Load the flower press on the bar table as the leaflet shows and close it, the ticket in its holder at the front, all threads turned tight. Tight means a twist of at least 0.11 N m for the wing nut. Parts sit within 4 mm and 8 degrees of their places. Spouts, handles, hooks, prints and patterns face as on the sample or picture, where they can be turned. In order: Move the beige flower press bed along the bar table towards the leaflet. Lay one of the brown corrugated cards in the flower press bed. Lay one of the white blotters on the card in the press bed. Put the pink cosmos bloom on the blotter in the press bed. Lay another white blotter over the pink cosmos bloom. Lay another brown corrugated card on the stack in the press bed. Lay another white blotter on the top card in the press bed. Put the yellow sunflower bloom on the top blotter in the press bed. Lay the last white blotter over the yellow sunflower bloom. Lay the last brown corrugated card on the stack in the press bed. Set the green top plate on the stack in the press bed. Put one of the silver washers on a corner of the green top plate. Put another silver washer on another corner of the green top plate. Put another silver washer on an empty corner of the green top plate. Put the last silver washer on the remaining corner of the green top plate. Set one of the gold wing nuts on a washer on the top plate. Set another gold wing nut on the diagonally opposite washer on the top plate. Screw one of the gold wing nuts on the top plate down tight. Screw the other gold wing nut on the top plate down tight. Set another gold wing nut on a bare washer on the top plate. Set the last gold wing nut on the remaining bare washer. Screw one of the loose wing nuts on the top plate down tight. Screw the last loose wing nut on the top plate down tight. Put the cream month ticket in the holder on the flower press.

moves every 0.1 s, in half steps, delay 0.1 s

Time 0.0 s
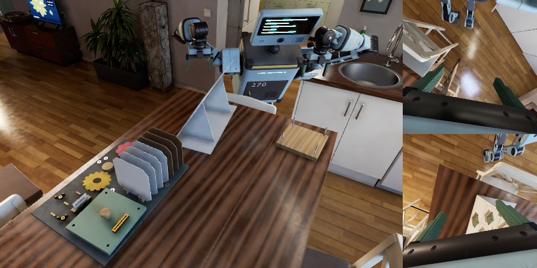C539 R498654576501600499600499507110e472625644 L652660573500600500600500508110e722627593

hold
L496500494500504500500
L491502485500510500491
L480504465500520500500
L467508445500532500492
L456510429500544500500
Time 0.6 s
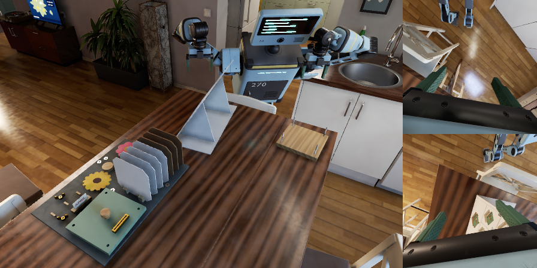C539 R498654576501600499600500507110e472625644 L649661568500600500600500496094e720628590

L452510419500552500491
L450510413499554502500e440512446
L448512413499554502492
L446512412497554501500
L446512412497554501491e427512456
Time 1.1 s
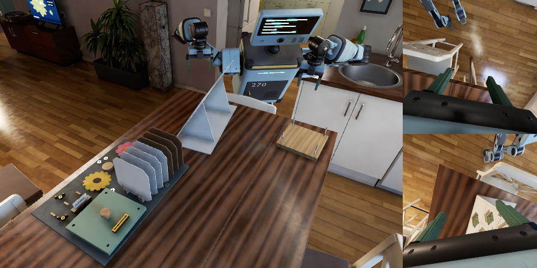C539 R498654576500600499600500507110e472625644 L636664545500600501586500449076e704632575

L447512410497554501500e427504467
L447512410497554501492
L449512411498556499500
L449512411498556499493
L449510415497550501500
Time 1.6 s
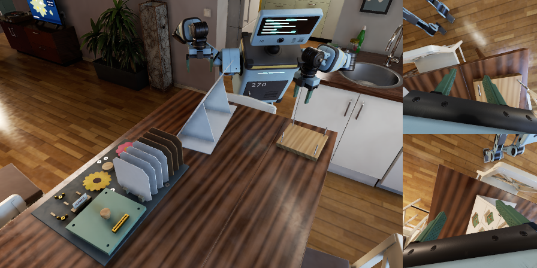C539 R498654576500600499600500507110e472625644 L622667520500600501549500413053e682636564

L454508424497546501500
L466506442497536501500
L479504463497522501500
L490502478498512499500
L497500492498504499497
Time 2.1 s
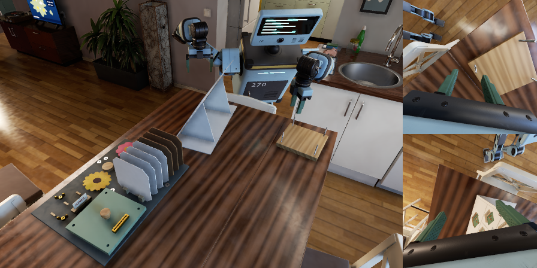C539 R497654576500600499600500507110e472625644 L612669505500600501518501402052e658639562

L498500499498500499497
hold
hold
hold
L502510494500500500495
L505522489500498500484
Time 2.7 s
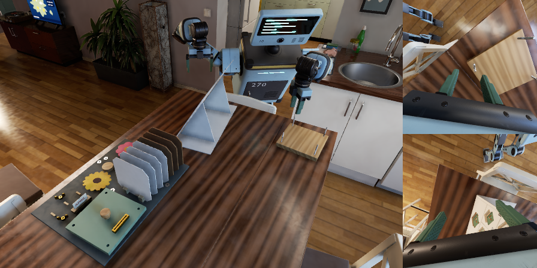C539 R498654576501600499600499507110e472625644 L612669504500600500517500402049e656639562

L504540485
L503550484499498502492e511520489
L502556490e520520489
L502554496500500500497
L500544500
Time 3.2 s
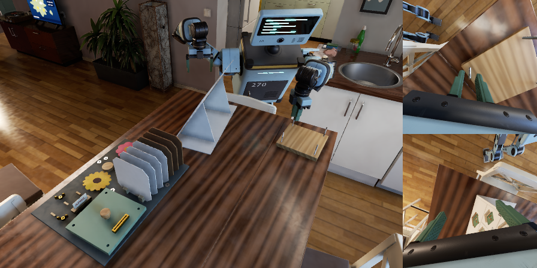C539 R497654576501600499600499507110e472625644 L613680501500600500519500402025e659644560

L499530502
L499516502
hold
hold
L500498500500500500478
